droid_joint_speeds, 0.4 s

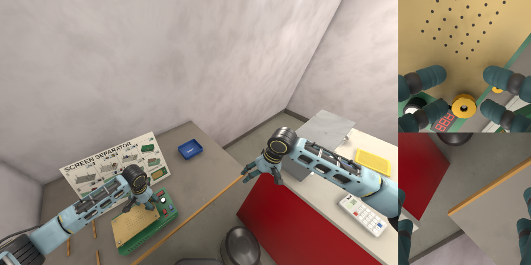R joints 47 61 -56 116 70 -94 -42, 418 -257 255, 0 0 -100, 0 100 0, 112, tips 19 -66 131, 19 66 131, -19 66 131, -19 -66 131. L joints 14 46 -42 105 45 -91 -73, 364 251 97, -11 4 -99, 37 93 0, 29, tips 18 22 109, 19 -23 109, -19 -23 109, -19 23 109. Torso joints 920. Base. Head 0 43. Camera 136 0 776, 73 0 -68, 0 -100 0

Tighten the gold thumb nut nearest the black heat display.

[0.00, 0.00, 0.00, 0.00, 0.00, 0.00, 0.00, 0.00, 0.000, 0.000, 0.000, 0.000, 0.000, 0.000, 0.000, 0.000, 0.000, 0.000, 0.000, 0.000, -0.31, -0.31, 0.47, 0.02, -0.19, -0.07, 1.70, 0.74, 0.000, 0.000, 0.000, 0.000, 0.000, 0.000, 0.000, 0.000, 0.000, 0.000, 0.000, 0.000, 0.000, 0.000, 0.000, 0.000, 0.00, 0.00]
